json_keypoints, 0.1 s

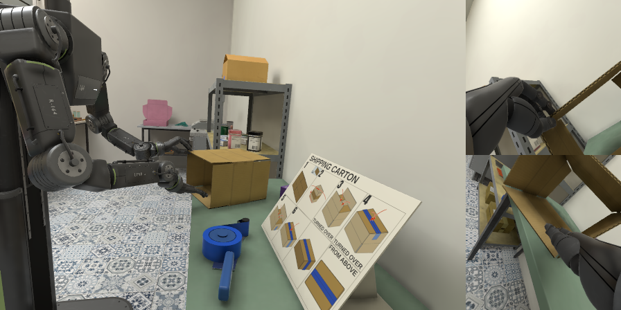R 434 5 785, 13 10 -99, 74 65 16, 22, tips 46 87 63, 22 121 81, 2 122 92, -15 121 82, -33 103 72. L 450 249 953, 89 15 -44, -43 -8 -90, 0, tips 15 -28 104, 22 -40 104, 4 -42 104, -10 -37 101, -24 -40 92. Base. Camera 404 -885 1165, 21 96 -20, 98 -20 6
{"right": {"points": [418.9, -6.8, 903.0, 418.5, -9.1, 781.2, 449.7, 18.2, 787.8], "thumb": [46.5, 86.8, 62.6], "index": [22.4, 120.7, 80.9], "middle": [2.1, 122.1, 92.0], "ring": [-14.8, 121.4, 82.1], "little": [-33.3, 103.0, 71.8]}, "left": {"points": [343.3, 231.2, 1005.3, 445.4, 248.4, 944.0, 454.0, 250.0, 962.0], "thumb": [15.0, -28.5, 104.0], "index": [22.1, -40.4, 104.2], "middle": [4.0, -41.7, 103.6], "ring": [-10.0, -36.5, 100.6], "little": [-23.7, -40.2, 91.9]}, "base": [0.0, 0.0, 0.000]}

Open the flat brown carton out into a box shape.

{"right": {"points": [422.5, -29.6, 920.3, 420.2, -32.8, 798.3, 447.4, 1.8, 805.0], "thumb": [46.7, 87.0, 63.0], "index": [22.4, 120.6, 80.4], "middle": [3.7, 127.9, 86.1], "ring": [-15.1, 121.9, 81.7], "little": [-32.8, 103.4, 71.4]}, "left": {"points": [343.9, 231.0, 1004.9, 445.8, 248.1, 943.2, 454.5, 249.7, 961.1], "thumb": [16.6, -47.4, 96.9], "index": [16.7, -30.9, 99.3], "middle": [3.4, -38.1, 102.3], "ring": [-10.0, -36.3, 100.5], "little": [-23.4, -40.8, 91.8]}}
